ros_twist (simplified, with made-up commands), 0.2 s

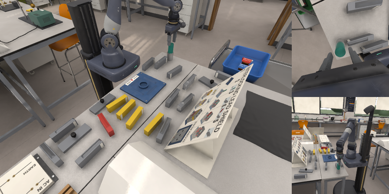R 334 297 139, 0 -1 -100, -3 -100 1, 53. Base. Camera 820 -595 644, -44 54 -72, 79 61 -3

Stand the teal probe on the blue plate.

twist: {linear: {x: 0.000, y: 0.002, z: -0.115}, angular: {x: 0.00, y: 0.00, z: 0.00}}
gripper: {position: 0.052}
cmd_vel: {linear: {x: 0.000, y: 0.000}, angular: {z: 0.00}}
